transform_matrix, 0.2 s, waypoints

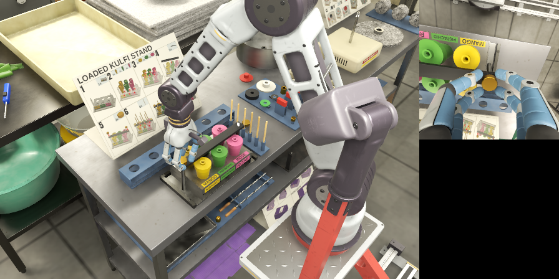R 646 120 146, -1 0 -100, -17 98 1, 21, tips 19 -18 147, 18 19 147, -18 18 147, -18 -18 147. Camera 36 609 992, 51 -50 -70, -70 -72 0
matrix: -0.985 -0.174 -0.005 0.646 -0.174 0.985 0.004 0.120 0.004 0.005 -1.000 0.146; gripper: 0.021; thumb: 0.019 -0.018 0.147; index: 0.018 0.019 0.147; middle: -0.018 0.018 0.147; ring: -0.018 -0.018 0.147

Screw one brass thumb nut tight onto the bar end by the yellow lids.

matrix: -0.459 -0.888 0.001 0.645 -0.888 0.459 0.001 0.121 -0.001 0.000 -1.000 0.146; gripper: 0.011; thumb: 0.019 -0.013 0.147; index: 0.018 0.014 0.147; middle: -0.018 0.013 0.147; ring: -0.018 -0.013 0.147
